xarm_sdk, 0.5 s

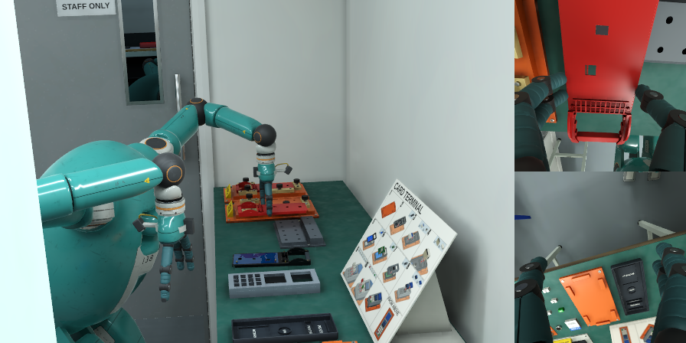R 326 -368 171, 0 1 -100, 0 100 1, 126, tips 0 -75 146, 12 74 147, -12 74 147. L 398 397 85, 1 1 -100, 25 -97 -1, 81, tips 0 51 146, 12 -47 147, -12 -47 147. Base. Camera 726 -1563 720, -17 95 -25, 98 17 -4
right.set_servo_cartesian([325.7, -367.8, 170.8, 179.2, -0.1, 179.9])
right.set_gripper_position(850)
right.move_thumb(0.0, -74.9, 145.6)
right.move_index(11.5, 73.6, 146.7)
right.move_middle(-11.5, 73.6, 146.7)
left.set_servo_cartesian([398.5, 397.3, 85.1, -179.6, -0.5, 14.4])
left.set_gripper_position(548)
left.move_thumb(0.0, 51.3, 145.6)
left.move_index(11.5, -47.0, 146.5)
left.move_middle(-11.5, -47.2, 146.5)
base.move(0.0, 0.0, 0.0)

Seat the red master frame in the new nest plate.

right.set_servo_cartesian([325.7, -367.8, 170.7, 179.2, -0.1, 179.9])
left.set_servo_cartesian([373.9, 517.2, 85.8, -179.4, -0.5, 14.3])
left.set_gripper_position(448)
left.move_thumb(0.0, 40.6, 145.5)
left.move_index(11.5, -37.5, 146.2)
left.move_middle(-11.5, -37.7, 146.4)
base.move(0.0, -0.1, 0.0)
